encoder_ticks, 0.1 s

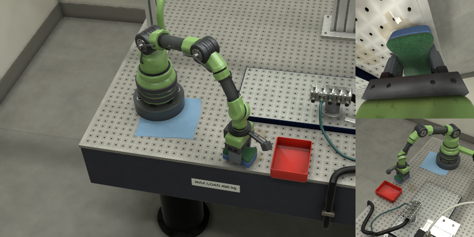R joints 31 67 81 -9 37 -24, 322 -192 21, 0 0 -100, -28 -96 0, 52. Camera 560 -1381 1343, -25 68 -69, 96 26 -8
2400,2805,2971,1941,2474,1769,52

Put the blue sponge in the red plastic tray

2348,2857,2831,1910,2579,1794,49
